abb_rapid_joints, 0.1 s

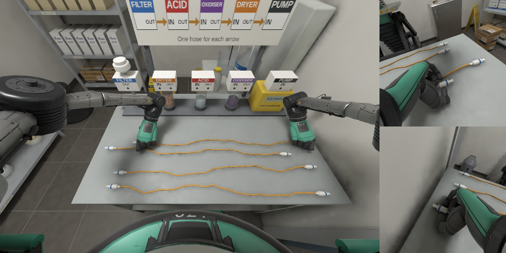R joints 81 45 -117 50 -91 95 14, 419 -528 -4, 1 -41 -91, -100 -1 0, 13, tips 18 28 106, 17 68 108, 6 44 75, -10 40 66, -22 39 59. L joints 84 24 -117 68 -74 99 51, 410 230 0, -1 41 -91, 100 1 -1, 13, tips 17 -27 106, 17 -66 107, 6 -44 74, -10 -40 66, -22 -39 59. Torso joints 289. Base. Head 0 49. Camera 109 0 535, 60 0 -80, 0 -100 0
T_ROB_R: MoveAbsJ [80.9,45.4,-117.2,49.9,-90.9,95.4,14.1], vmax, fine, tool0;
T_ROB_R: g_MoveTo 13.3;
T_ROB_R: Set_thumb [17.7,27.6,106.4];
T_ROB_R: Set_index [17.1,67.8,107.6];
T_ROB_R: Set_middle [6.4,44.0,74.5];
T_ROB_R: Set_ring [-10.1,40.2,65.7];
T_ROB_R: Set_little [-21.5,39.2,59.4];
T_ROB_L: MoveAbsJ [84.2,23.8,-117.5,67.8,-74.5,99.3,51.4], vmax, fine, tool0;
T_ROB_L: g_MoveTo 13.4;
T_ROB_L: Set_thumb [17.2,-26.5,106.5];
T_ROB_L: Set_index [17.5,-66.1,107.4];
T_ROB_L: Set_middle [6.2,-43.7,74.2];
T_ROB_L: Set_ring [-10.0,-40.2,65.9];
T_ROB_L: Set_little [-21.5,-39.2,59.5];
Set_torso [288.7];
Set_base [0.0,0.0,0.0];
Set_head [0.1,48.8];

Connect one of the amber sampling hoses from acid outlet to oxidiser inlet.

T_ROB_R: MoveAbsJ [80.4,44.8,-117.3,48.8,-90.8,95.4,13.6], vmax, fine, tool0;
T_ROB_R: g_MoveTo 14.6;
T_ROB_R: Set_thumb [16.7,27.6,107.3];
T_ROB_R: Set_index [17.1,67.8,108.6];
T_ROB_R: Set_middle [6.3,44.3,75.1];
T_ROB_R: Set_ring [-10.1,40.2,65.4];
T_ROB_R: Set_little [-21.3,39.2,59.4];
T_ROB_L: MoveAbsJ [83.8,23.3,-117.7,66.8,-75.0,98.5,51.1], vmax, fine, tool0;
T_ROB_L: g_MoveTo 13.7;
T_ROB_L: Set_thumb [17.2,-28.5,106.4];
T_ROB_L: Set_index [16.5,-67.1,111.4];
T_ROB_L: Set_middle [6.2,-43.8,74.6];
T_ROB_L: Set_ring [-10.2,-40.3,66.3];
T_ROB_L: Set_little [-21.3,-39.3,59.3];
Set_base [0.0,0.1,0.0];
